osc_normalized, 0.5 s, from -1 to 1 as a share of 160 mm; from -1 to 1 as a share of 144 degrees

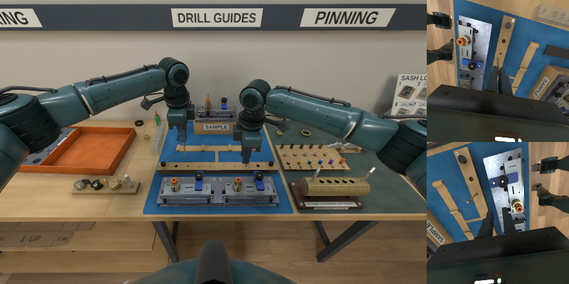R 501 -99 144, 0 0 -100, -100 -1 0, 20. L 555 99 179, 0 0 -100, 100 0 0, 5. Base. Head 0 41. Camera 113 0 547, 75 0 -66, 0 -100 0

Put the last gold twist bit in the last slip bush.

[0.358, -0.146, -0.072, -0.003, 0.002, 0.000, 0.64, -0.597, 0.126, 0.133, -0.005, -0.006, 0.000, 1.00, 0.000, 0.000, 0.000, 0.000, 0.000]
